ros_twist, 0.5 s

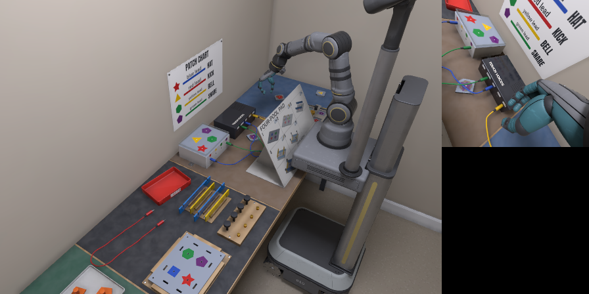R 442 -101 210, -23 -3 -97, 92 31 -23, 21, tips 13 23 104, 20 56 105, 5 56 105. Base. Camera -165 1268 1093, 42 -64 -64, -84 -54 -1

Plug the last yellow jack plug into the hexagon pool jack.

twist: {linear: {x: -0.070, y: -0.230, z: -0.028}, angular: {x: -0.33, y: -0.03, z: -0.97}}
gripper: {position: 0.021}
thumb: {thumb_x: 0.000, thumb_y: 0.000, thumb_z: 0.000}
index: {index_x: 0.000, index_y: 0.000, index_z: 0.000}
middle: {middle_x: 0.000, middle_y: 0.000, middle_z: 0.000}
cmd_vel: {linear: {x: 0.000, y: 0.000}, angular: {z: 0.000}}
